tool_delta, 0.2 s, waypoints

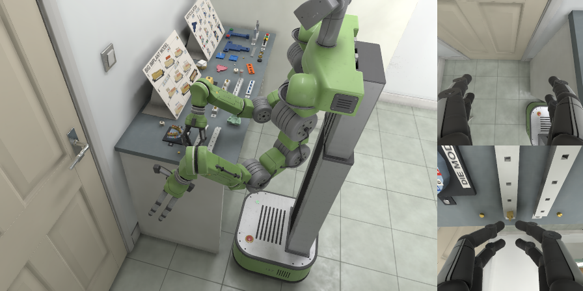R -80 1023 995, -14 87 -48, 96 1 -27, 17, tips 18 -16 146, 18 17 147, -18 17 147, -18 -17 147. L -149 905 638, -44 89 12, 26 0 97, 126, tips 18 74 147, 18 -74 147, -18 -74 147, -18 74 147. Base. Camera 1085, 2 71 70, 100 -3 0

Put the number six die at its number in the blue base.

R508500515500500500501t500500500i500500500m500499500r500500500 L500500500 B500500500
